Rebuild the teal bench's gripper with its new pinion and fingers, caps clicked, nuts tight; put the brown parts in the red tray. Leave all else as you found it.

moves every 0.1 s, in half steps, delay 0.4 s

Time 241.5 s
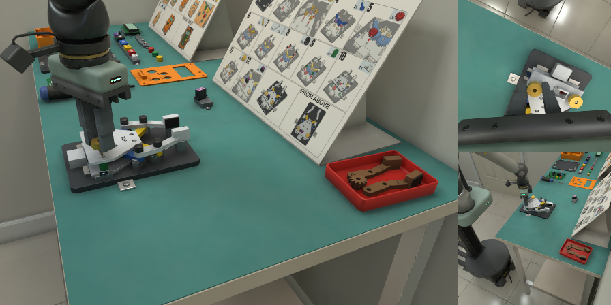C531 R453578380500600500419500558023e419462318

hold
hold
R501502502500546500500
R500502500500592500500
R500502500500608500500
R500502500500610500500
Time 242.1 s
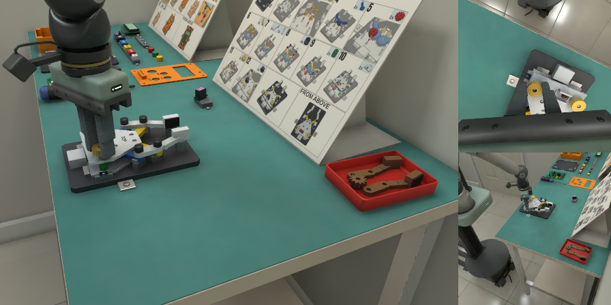C531 R453580380500600500419500558023e423464317

R500502500500610500500
R502502499500610500500
R502502499500608500500
R500502500500608500500
R500502500500610500500
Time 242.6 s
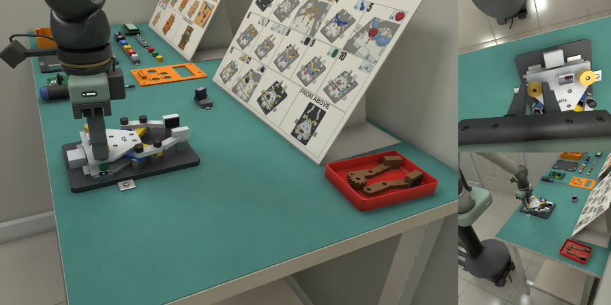C531 R453580380500600500470500596023e418462321

R500502500500610500500
R500502500500608500500
R500502500500608500500
R500502500500608500500
R500502500500610500500
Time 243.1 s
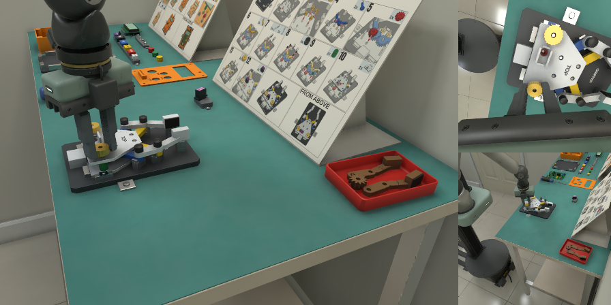C531 R453580380500600500575500566023e412461327

R500502500500610500500
R500502500500608500500
R500502500500608500500
R500502500500608500500
R500502500500608500500
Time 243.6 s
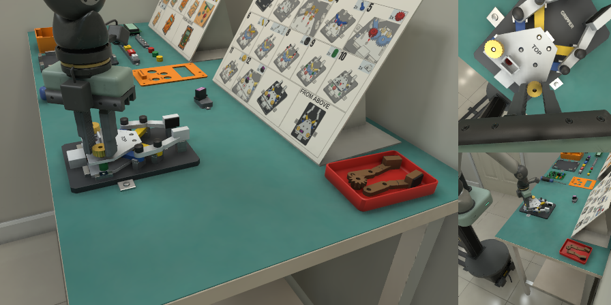C531 R453580380500600500595500469023e407460331

R500502500500610500500
R500502500500610500500
R500502500500608500500
R500502500500608500500
R500502500500608500500e479506525
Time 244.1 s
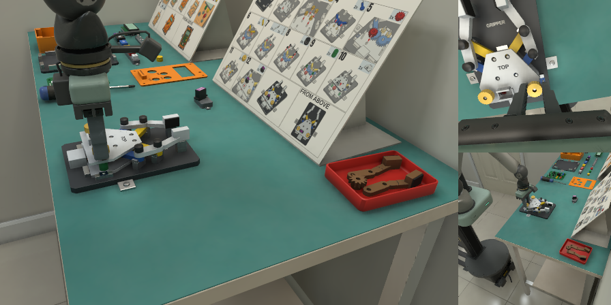C531 R453580380500600500532500405023e403460336

R500502500500608500500
R501502502500610500500
R501502502500610500500
R501502502500608500500
R501502502500608500500
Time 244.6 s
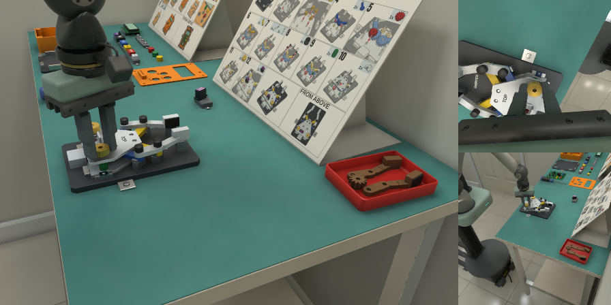C531 R453580380500600500428500431023e398461342

R501502502500608500500
R500502500500608500500
R500502500500602500500
R501502502500564500500
hold
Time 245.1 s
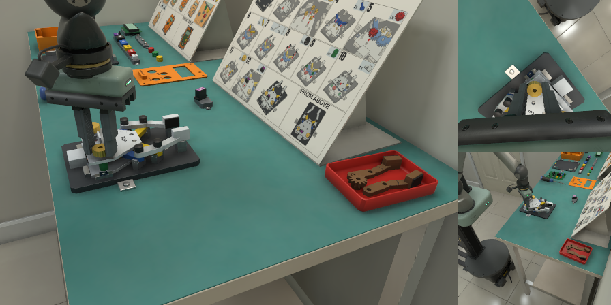C531 R453580380500600500404500528023e392463348

hold
hold
R501502502500500500510
R501502502500500500508
hold
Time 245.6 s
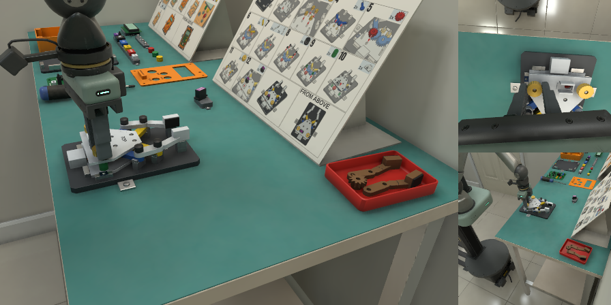C531 R453580380500600500444500583023e388465353

hold
R499500498500474500500
R499500498500430500500
R502500499500402500500
R500500500500392500500
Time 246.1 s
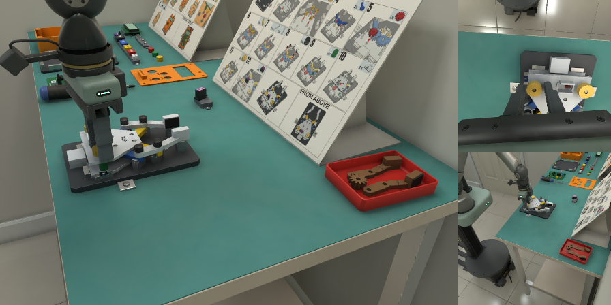C531 R453581380500600500444500583031e388465353

R500500500500392500500
R500498500501392502500
R500500500501390502500
R500500500500390500500
R500500500500392500500
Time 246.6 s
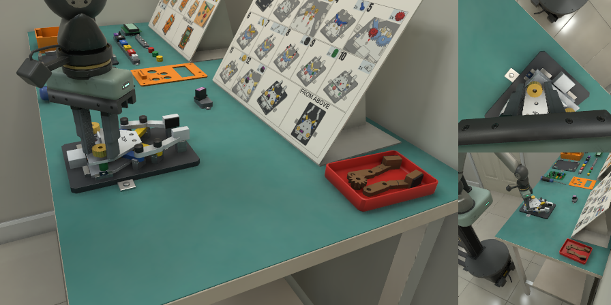C531 R453581380500600500402500522031e392463349

R500500500500392500500
R500500500500392500500
R500500500500392500500
R500500500500392500500
R500500500501392502500
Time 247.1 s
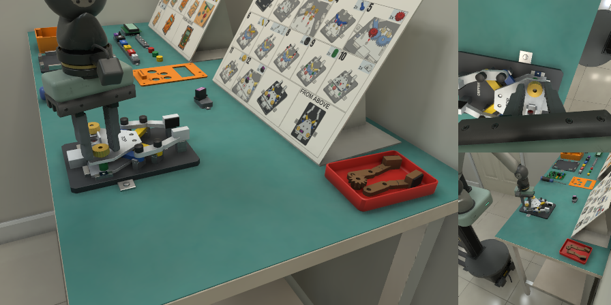C531 R453581380500600500425500434031e398461342

R500500500501392502500
R502500499500392500500
R500500500500392500500
R500502500500392500500
R500502500500392500500
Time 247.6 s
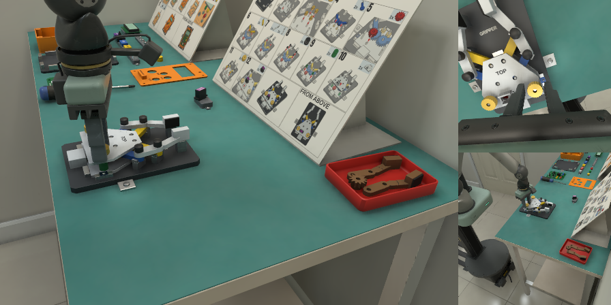C531 R453581380500600500528500404031e403460337

R500500500500392500500
R500500500500392500500
R500500500500392500500
R500500500500392500500
R500500500500392500500
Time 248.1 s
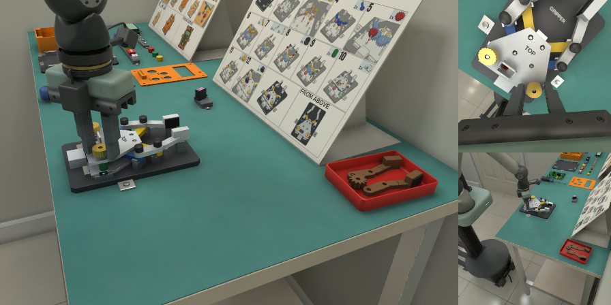C531 R453581380500600500597500475031e408460332

R500500500500392500500e514502487
R500500500500392500500
R500500500500392500500
R500502500500390500500
R500500500502392499500
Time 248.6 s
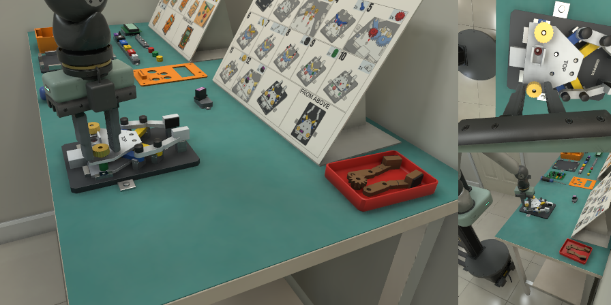C531 R453581380500600500578500563031e413461327

R500500500500392500500
R499500498500392500500
R498502501501392502500
R500500500500416500500
R500500500500460500500
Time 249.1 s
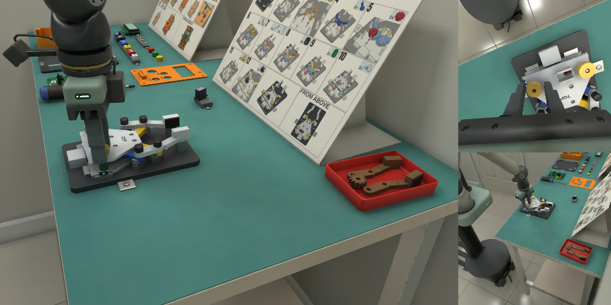C531 R453581380500600500475500597031e418462322

hold
R500500500
hold
R500500500500500500469
hold
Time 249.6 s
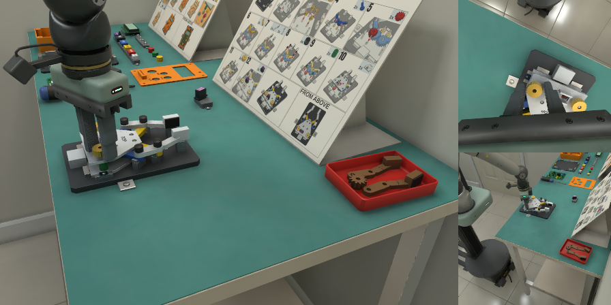C531 R453581380500600500419500558031e423464317

hold
hold
R500500500500526500500
R500500500500570500500
R500500500500598500500
R500500500500608500500
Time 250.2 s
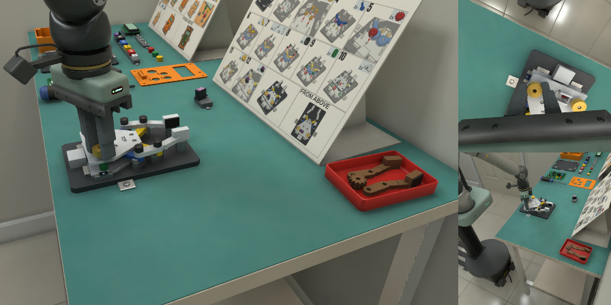C531 R453581380500600500419500558023e424464317

R500500500500608500500
R500500500500608500500
R500500500500608500500
R500500500500608500500
R500500500500608500500
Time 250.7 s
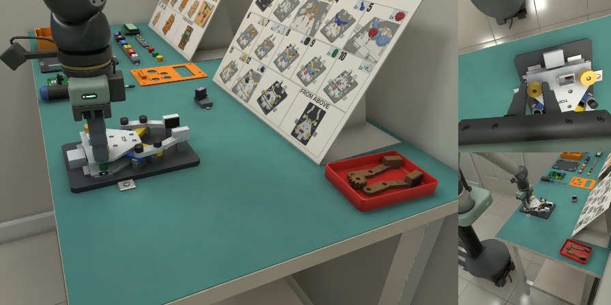C531 R453581380500600500481500598023e419463321

R500500500500610500500
R500500500500610500500
R500500500500608500500
R500500500500608500500
R500500500500608500500
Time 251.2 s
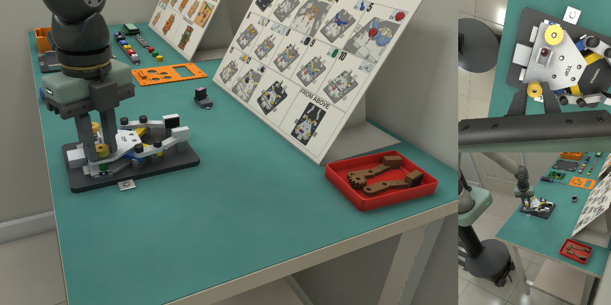C531 R453581380500600500575500566023e413461326

R500500500500608500500
R500500500500608500500
R500500500500608500500
R500500500500608500500
R500500500500610500500
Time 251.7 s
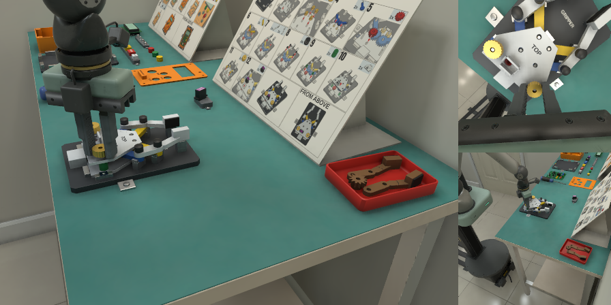C531 R453581380500600500595500469023e408460331

R500500500500610500500
R500500500500608500500
R500500500500608500500
R500500500500608500500
R500500500500608500500
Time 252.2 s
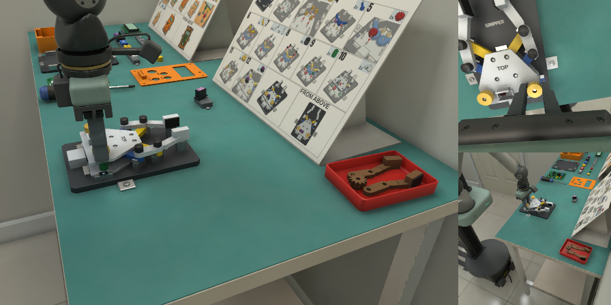C531 R453581380500600500522500402023e404460336

R500500500500608500500
R500500500500608500500
R500500500500608500500
R500500500500610500500
R500500500500610500500
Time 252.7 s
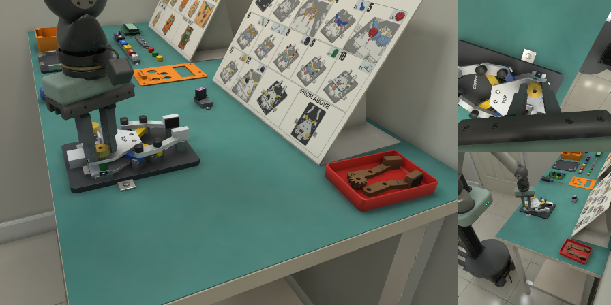C531 R453581380500600500427500431023e399461341

R500500500500608500500
R500500500500608500500
R500500500500608500500e472514533
R500500500500584500500
R500500500500540500500
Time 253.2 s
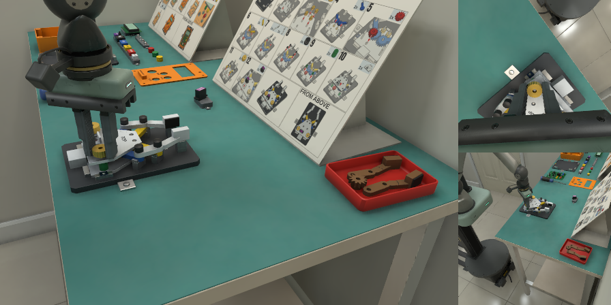C531 R453581380500600500404500528023e394462347

hold
hold
R500500500500498500510
R500500500500500500508
hold
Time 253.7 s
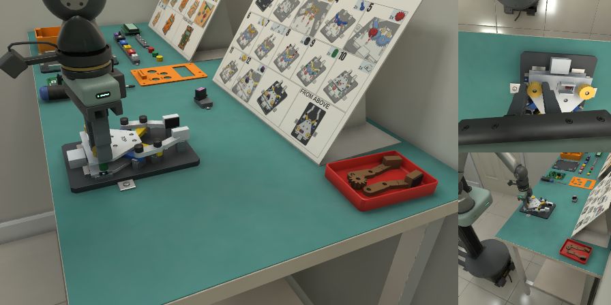C531 R453581380500600501444500583023e388465353

hold
R500500500498492501500
R500500500498452501500
R500500500500412500500
R502500499502396499500
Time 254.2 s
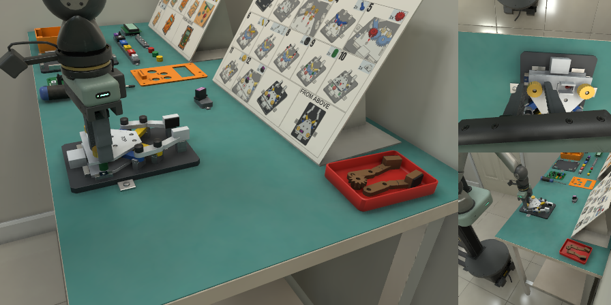C531 R453581380500600501444500583031e388465353

R500500500500392500500
R500500500500392500500
R500498500500392500500
R500500500500392500500
R500500500500392500500
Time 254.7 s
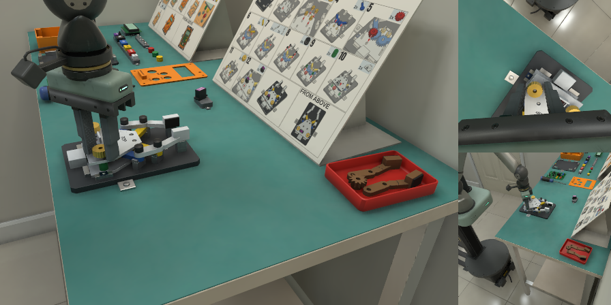C531 R453581380500600500405500532031e392463349

R500500500500392500500
R500500500501392502500
R500500500501392502500
R500500500500392500500
R500500500500390500500
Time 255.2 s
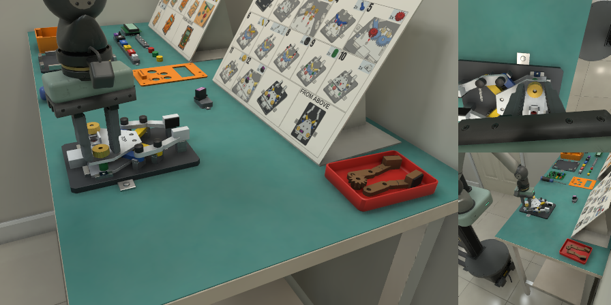C531 R453581380500600500424500435031e397461343

R500500500500390500500
R500498500500392500500
R498498501500392500500
R500500500500392500500
R500502500500392500500
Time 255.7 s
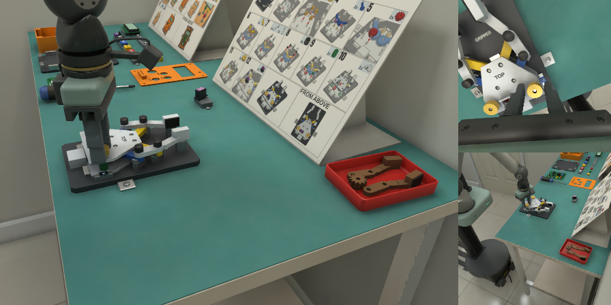C531 R453581380500600500518500402031e403460337

R500500500500392500500
R500500500500392500500e512500488
R500500500500392500500
R500500500500392500500
R502500499500392500500
